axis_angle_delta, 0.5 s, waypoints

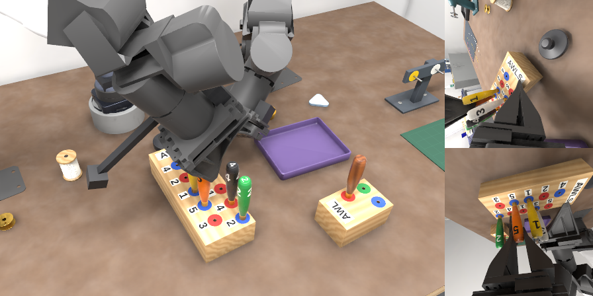R 311 17 112, 3 57 -82, -100 6 1, 17. L 194 60 55, 19 -71 -68, -25 63 -73, 0. Camera 632 -168 504, -61 40 -69, 54 84 0

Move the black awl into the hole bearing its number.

right position: 0.0 0.0 -0.3; rotation: 0.75 -0.62 -0.22 0.2; gripper: 3.2
left position: 0.0 0.0 0.0; rotation: 0.55 -0.61 0.56 0.2
